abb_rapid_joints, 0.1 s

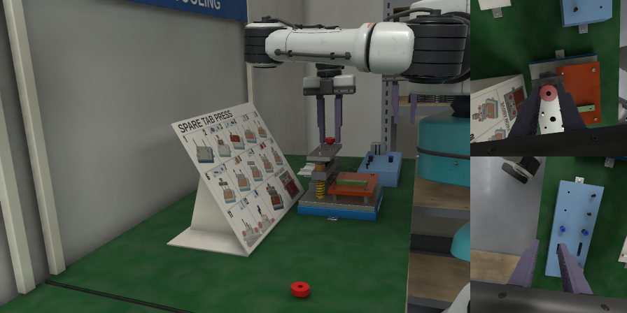R joints 102 71 -91 124 -81 96 -61, 360 -301 177, 0 0 -100, 91 42 0, 34. L joints 96 14 -89 96 96 -92 -163, 414 1 163, 0 0 -100, -91 -42 0, 29. Torso joints 332. Base. Camera -244 907 370, 74 -64 -22, -66 -75 -6
T_ROB_R: MoveAbsJ [101.5,71.1,-90.8,124.2,-81.2,96.3,-61.1], vmax, fine, tool0;
T_ROB_R: g_MoveTo 34.2;
T_ROB_L: MoveAbsJ [95.8,13.7,-88.6,95.7,96.0,-92.1,-162.8], vmax, fine, tool0;
T_ROB_L: g_MoveTo 28.8;
Set_torso [332.0];
Set_base [0.0,0.0,0.0];

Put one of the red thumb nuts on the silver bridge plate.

T_ROB_L: g_MoveTo 43.8;
Set_base [0.0,-0.1,0.0];
